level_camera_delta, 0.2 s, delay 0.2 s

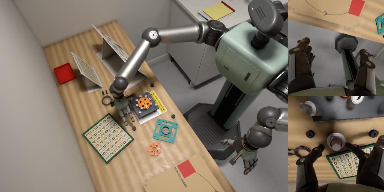R -176 1165 601, 0 100 0, 48 0 -88, 56, tips 0 -40 145, 23 103 129, 0 33 147, -23 102 129. L 367 945 256, 0 100 0, -60 0 80, 126, tips 0 76 145, 23 -74 147, 0 -74 147, -23 -74 147. Base. Camera 1222, -3 86 51, 100 4 0

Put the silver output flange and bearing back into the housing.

R500500500500500500491t500506500i500500500m500496500r500500500 L500500500 B500500500
